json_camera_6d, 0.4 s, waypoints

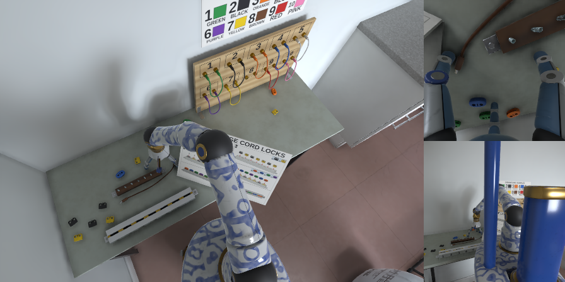R -235 79 1049, -9 38 92, -91 -41 8, 142, tips 0 -82 147, 71 41 147, -71 41 147. Base. Camera 1016, 4 -41 -91
{"arm": {"position": [-0.235, 0.079, 1.049], "rotation": [-0.404, 0.831, -0.381, -0.910, -0.406, 0.079], "gripper": 0.142, "thumb": [0.000, -0.082, 0.147], "index": [0.071, 0.041, 0.147], "middle": [-0.071, 0.041, 0.147]}, "base": [0.000, 0.000, 0.000]}

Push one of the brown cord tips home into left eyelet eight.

{"arm": {"position": [-0.243, 0.075, 1.049], "rotation": [-0.404, 0.831, -0.381, -0.910, -0.408, 0.075], "gripper": 0.142, "thumb": [0.000, -0.082, 0.146], "index": [0.071, 0.041, 0.147], "middle": [-0.071, 0.041, 0.147]}, "base": [0.000, 0.000, 0.000]}
